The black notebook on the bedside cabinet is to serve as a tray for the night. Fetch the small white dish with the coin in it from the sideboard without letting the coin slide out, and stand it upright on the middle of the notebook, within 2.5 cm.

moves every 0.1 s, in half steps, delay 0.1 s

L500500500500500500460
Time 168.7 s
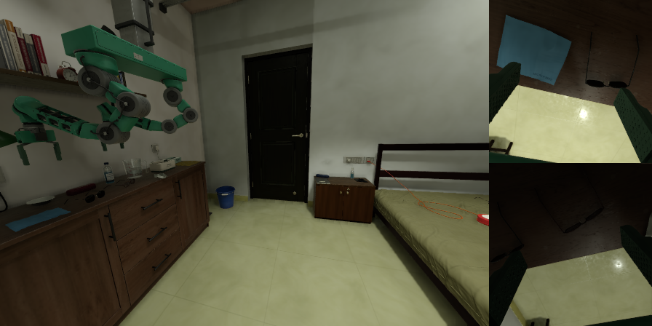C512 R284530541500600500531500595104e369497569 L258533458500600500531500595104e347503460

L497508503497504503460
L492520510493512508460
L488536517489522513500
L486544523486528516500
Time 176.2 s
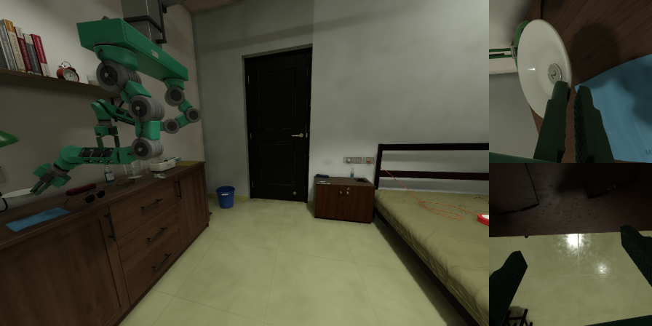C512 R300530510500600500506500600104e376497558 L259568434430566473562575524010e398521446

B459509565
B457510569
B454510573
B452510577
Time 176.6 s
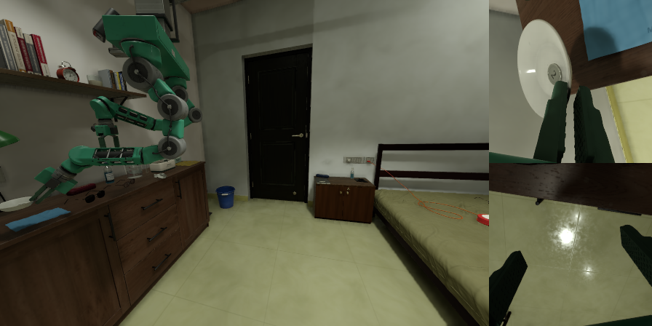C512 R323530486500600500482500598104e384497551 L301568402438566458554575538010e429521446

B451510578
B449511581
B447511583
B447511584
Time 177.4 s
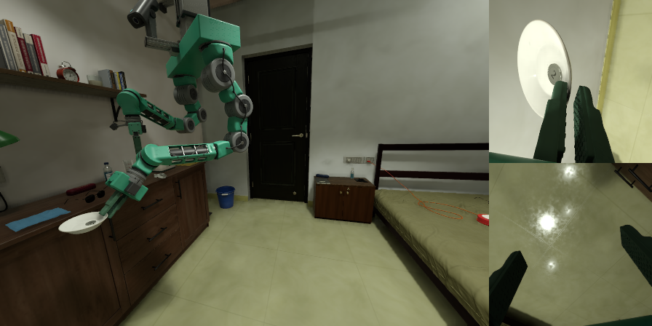C512 R382530456500600500439500579104e408497542 L400568372464566434531575558010e498521471

B446511585
B447510585
B448510583
B449510580
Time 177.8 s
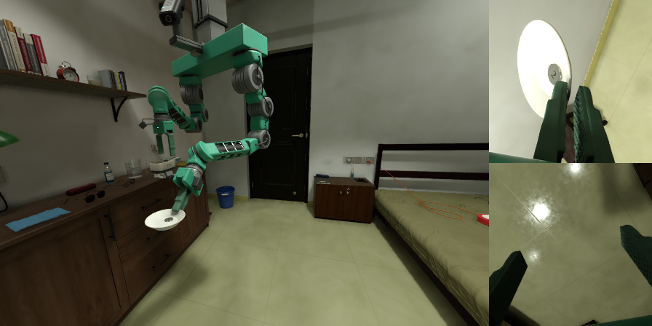C512 R421530453500600500419500559104e420497543 L462568377484566427514575565010e525521497

B450511579
B453510575
B455510572
B458509568
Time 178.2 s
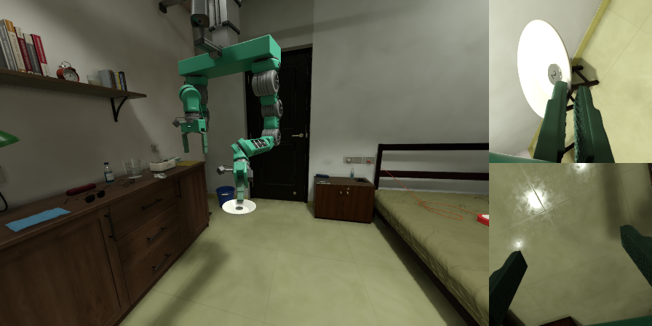C512 R452530459500600500408500540104e432497546 L509568394501566425499575566010e544521525

B460509565
B462509561
B464508556
B468508551
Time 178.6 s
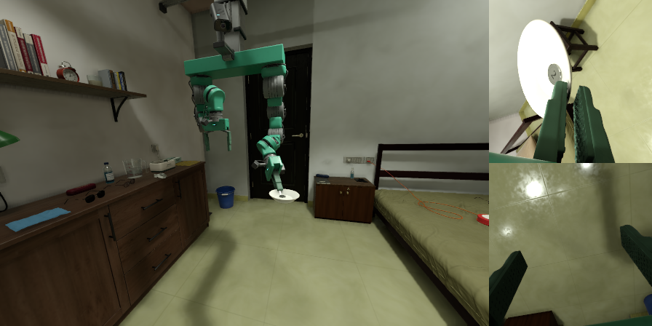C512 R473530467500600500403500525104e440497550 L540568412513566426489575565010e555521550

B471507547
B475506540
B478505535
B482505530
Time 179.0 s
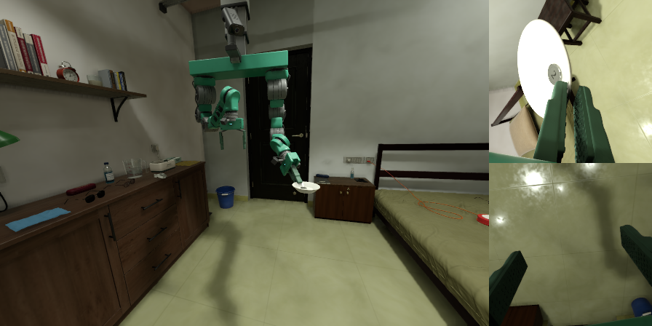C512 R490530476500600500401500511104e445497554 L563568431523566429480575563010e559521568

B486504524
B489503517
B493502511
B497501505
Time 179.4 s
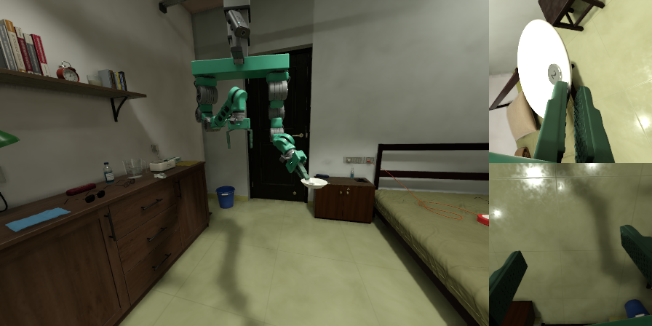C512 R495530480500600500400500507104e447497555 L571568438526566430477575562010e560521576

B500501503
B502504507
B504507513
B506511519
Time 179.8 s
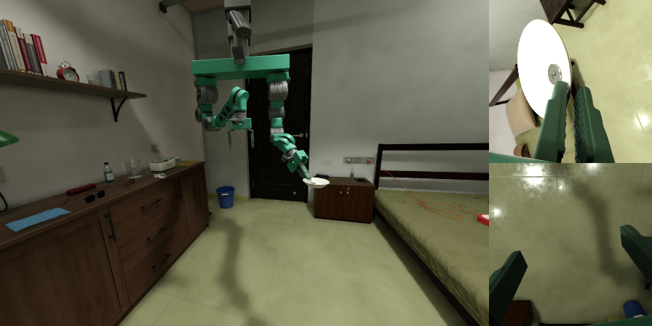C512 R498530479500600500400500504104e449497554 L574568438528566430475575561010e561521577

B508514525
B510517531
B511520537
B512523542
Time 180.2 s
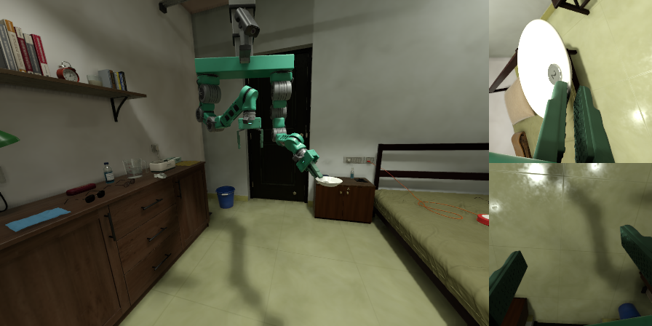C512 R512530474500600500400500496104e457497545 L592568441534566433470575559010e566521578

B514525547
B515528552
B516531557
B517534561
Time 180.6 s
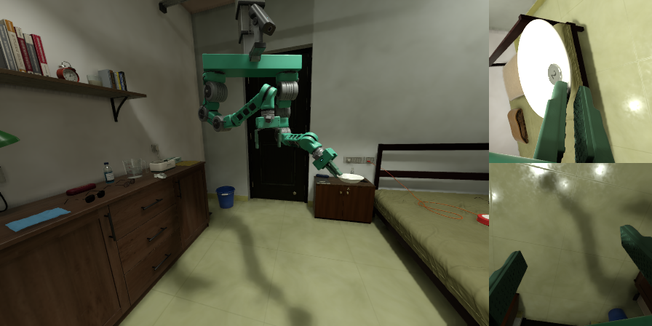C512 R537530470500600500402500480104e472497531 L621568450544566439461575554010e575521581

B519536565
B520537569
B520539572
L499500502501500498500 B521542576
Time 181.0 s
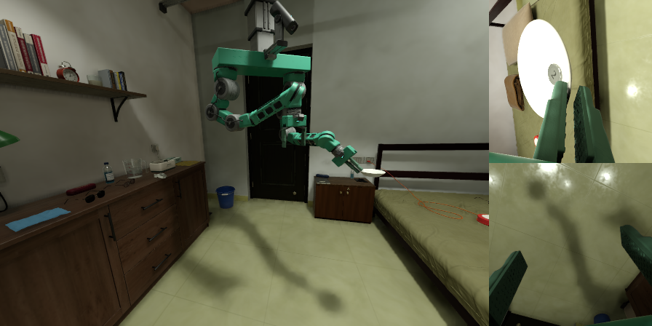C512 R571530471500600500408500460104e495497517 L658568468555566449451575544010e585521587

B522543578
B523545581
B523546583
B523547585
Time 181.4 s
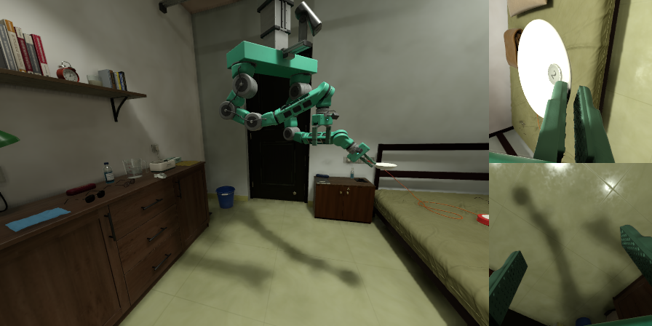C512 R615530483500600500422500437104e524497507 L699568503567566466441575530010e596521597

B523547585
B524548586
B524548587
B524548587
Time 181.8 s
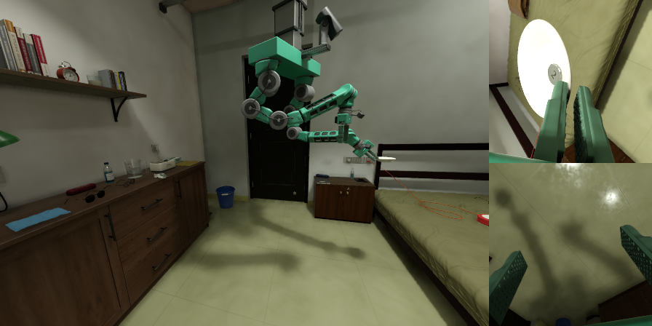C512 R647530501500600500438500421104e558497505 L725568540573566482436575516010e604521610

B523548586
B523547585
B523546583
B523545581
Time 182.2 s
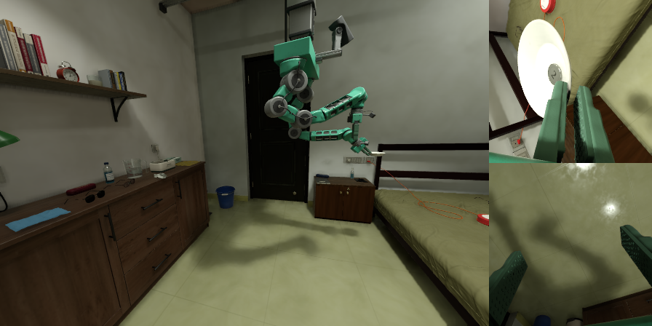C512 R681530534500600500463500407104e590497511 L744568593575566504434575497010e608521624

B522544579
B521541576
B520540574
B520538570
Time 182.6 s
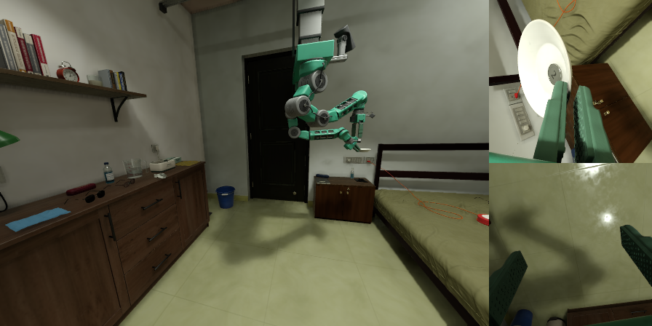C512 R700530566500600500485500401104e618497524 L748568638572566520436575483010e609521638

B519537567
B518534562
B517532557
B515529553
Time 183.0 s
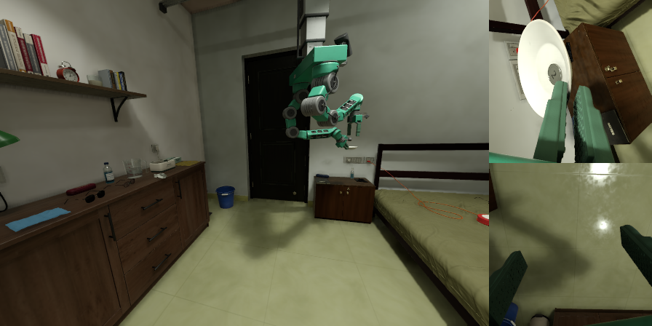C512 R710530595500600500503500400104e638497538 L745568674567566533441575471010e608521649

B514526548
B513523543
B511520538
B509517532
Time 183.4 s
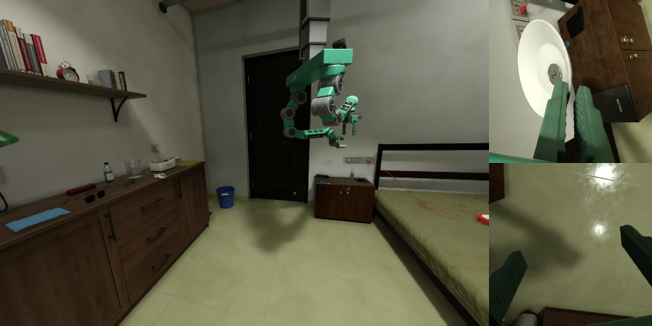C512 R714530613500600500515500401104e649497551 L739568696563566541444575465010e605521656

B508514527
B507511520
B505508514
B503505508
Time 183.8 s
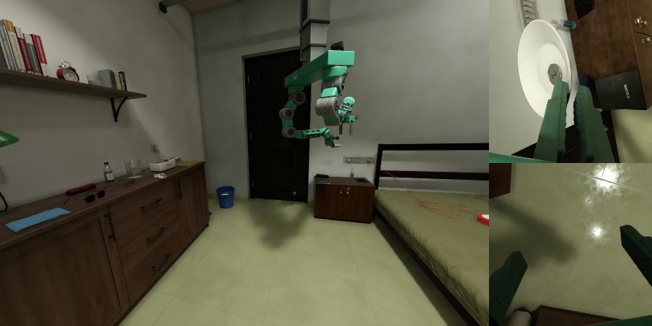C512 R715530624500600500521500402104e655497557 L735568708560566545447575461010e604521660

hold
hold
hold
hold
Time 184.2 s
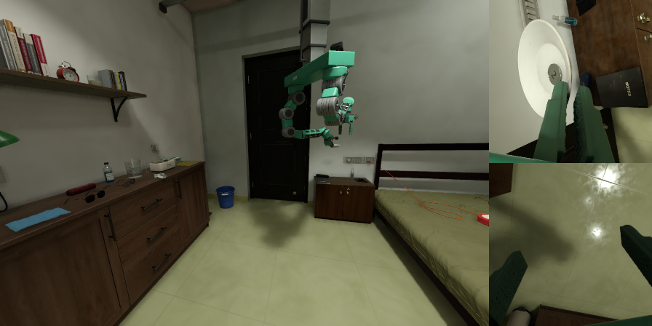C512 R715530625500600500522500402104e655497558 L734568709560566545447575461010e604521660

hold
L492506510500496500500
L484514522500494500500
L469526542501488498500
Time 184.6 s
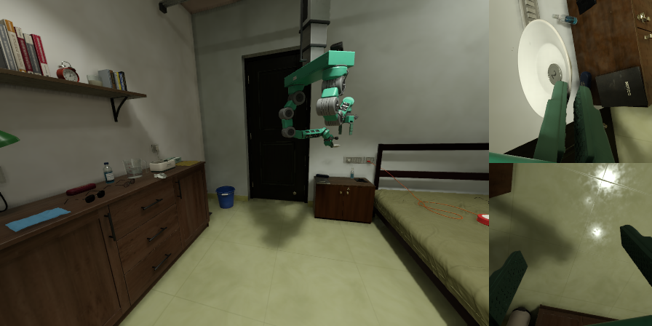C512 R715530625500600500522500402104e655497558 L733570711559566546448575460010e603521660

L458536558501482498500
L447546573501478498500
L440550581503474499500
L436554586503474499500
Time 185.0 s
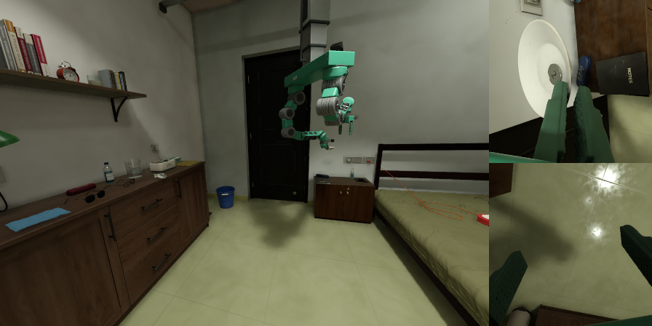C512 R715530625500600500522500402104e655497558 L722579726552565556455576452010e602521657

L436554584502474501500
L443548576500476500500
L453538565501480498500
L467528544501486498500
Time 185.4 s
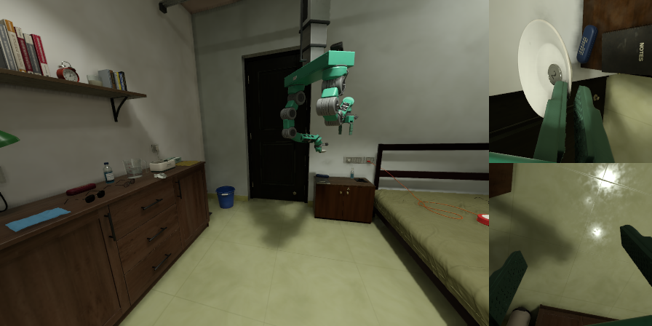C512 R715530625500600500522500402104e655497558 L712588739544565562463576447010e605523654

L478516529502490501500
L489506513
hold
L500500500
